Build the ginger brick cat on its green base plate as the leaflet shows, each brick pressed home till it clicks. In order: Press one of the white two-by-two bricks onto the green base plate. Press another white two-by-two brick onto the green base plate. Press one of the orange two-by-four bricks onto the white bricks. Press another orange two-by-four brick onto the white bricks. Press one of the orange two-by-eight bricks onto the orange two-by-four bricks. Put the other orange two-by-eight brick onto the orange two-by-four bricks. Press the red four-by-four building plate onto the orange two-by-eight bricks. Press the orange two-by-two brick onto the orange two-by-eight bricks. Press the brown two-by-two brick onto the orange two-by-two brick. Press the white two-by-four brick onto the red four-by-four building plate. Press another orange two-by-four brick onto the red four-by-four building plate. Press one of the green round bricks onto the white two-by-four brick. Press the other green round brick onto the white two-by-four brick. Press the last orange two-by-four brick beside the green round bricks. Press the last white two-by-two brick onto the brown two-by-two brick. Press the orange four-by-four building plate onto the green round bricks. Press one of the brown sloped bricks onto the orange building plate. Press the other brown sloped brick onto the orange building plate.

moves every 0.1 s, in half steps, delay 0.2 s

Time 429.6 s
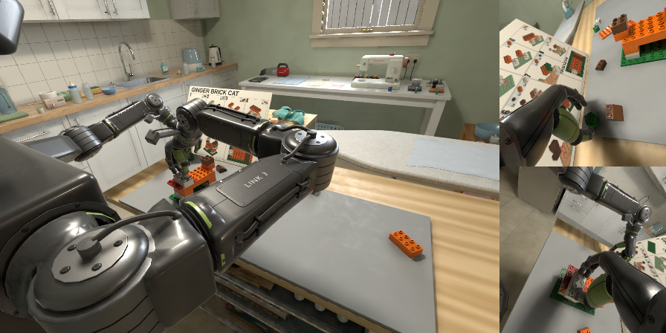C530 R442593401499600501428498570011t516541619i523568624m505567622r490542556l478541551e520552338 L430608473504600499400504503045t515483625i524423625m507423625r490460566l479461560e366571414

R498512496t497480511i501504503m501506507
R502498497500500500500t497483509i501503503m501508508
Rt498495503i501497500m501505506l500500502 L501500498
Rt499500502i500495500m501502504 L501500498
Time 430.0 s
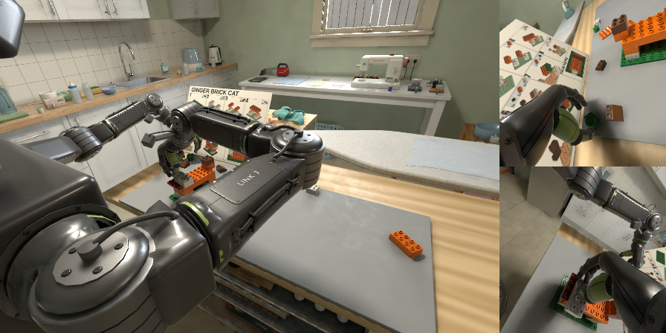C530 R437594403498600502424497566002t517543621i523564625m506556619r490540563l479539558e517553341 L430608473504600499400504503045t515483625i524423625m507423625r490460566l479461560e366572414

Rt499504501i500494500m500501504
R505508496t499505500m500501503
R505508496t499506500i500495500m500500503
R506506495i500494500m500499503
